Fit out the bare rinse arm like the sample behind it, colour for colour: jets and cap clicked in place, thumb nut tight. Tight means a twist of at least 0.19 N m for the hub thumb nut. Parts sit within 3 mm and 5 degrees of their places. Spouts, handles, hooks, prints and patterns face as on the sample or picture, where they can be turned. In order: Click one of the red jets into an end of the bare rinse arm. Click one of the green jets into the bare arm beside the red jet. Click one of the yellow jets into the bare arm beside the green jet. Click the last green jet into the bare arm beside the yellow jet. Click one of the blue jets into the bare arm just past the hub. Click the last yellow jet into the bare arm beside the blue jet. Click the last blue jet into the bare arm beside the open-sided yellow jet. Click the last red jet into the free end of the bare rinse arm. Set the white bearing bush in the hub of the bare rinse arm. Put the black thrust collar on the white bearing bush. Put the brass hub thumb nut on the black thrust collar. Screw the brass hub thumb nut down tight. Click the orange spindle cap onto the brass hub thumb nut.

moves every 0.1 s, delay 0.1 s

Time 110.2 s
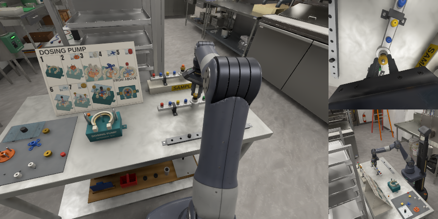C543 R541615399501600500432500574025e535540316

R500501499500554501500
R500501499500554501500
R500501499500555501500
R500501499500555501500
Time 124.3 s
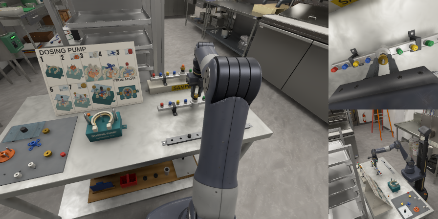C543 R541616399500600500598500519027e535540316

hold
R500500500500485500510
R500500500500469500500
R500500499500458500500
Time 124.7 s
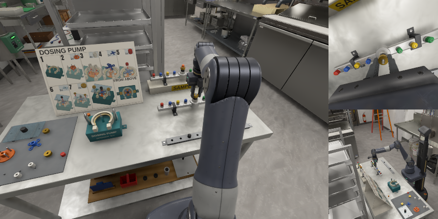C543 R541616399500600500597500523029e535540316

R500499499500450500500
R501499499500447500500
R501500499500446500500
R500500499501446501500
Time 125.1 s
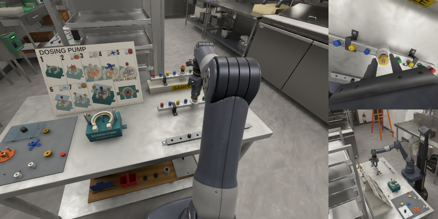C543 R541616399500600500558500581037e535540316

R500499499501446501500
R501499499500446500500
R500499500500446499500
R500500500500446500500
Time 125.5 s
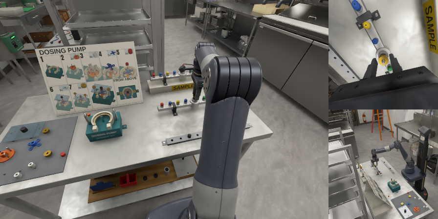C543 R541616399500600500480500598037e535540316

R500499499500446500500
R501499499501446500500
R500499499501446500500
R500500499500446500500
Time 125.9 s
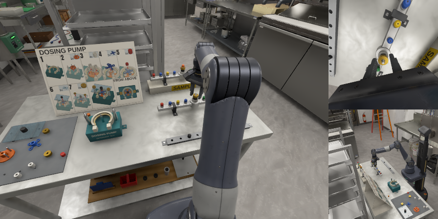C543 R541616399500600500415500552037e535540316

R500500499500447499500
R500499499500446500500
R500499499500446500500
R501500500500446500500
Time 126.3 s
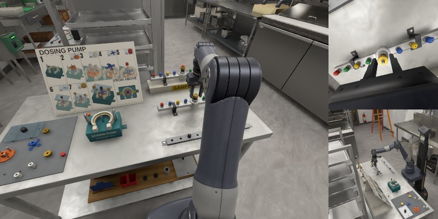C543 R541616399500600500404500473037e535540316

R500500500501446500500
R500499499501446500500
R501499499500446500500
R501499499500446499500
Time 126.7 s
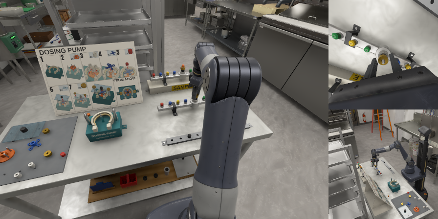C543 R541616399500600500455500411037e535540316

R500500499501446500500
R499499499501446500500
R500499499500446500500
R500499499500446500500
